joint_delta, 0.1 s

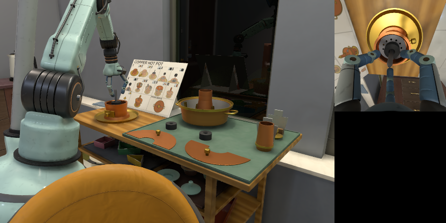R joints -55 30 84 -15 55 -100, 332 465 132, 9 4 -100, -95 30 -7, 52, tips 0 -34 146, 29 17 146, -30 17 147. Torso joints 145. Base. Camera -163 -704 389, 55 79 -28, 82 -57 -1

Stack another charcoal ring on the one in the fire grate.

R501454508505515492501t500499500i500500500m500500500 B500500500
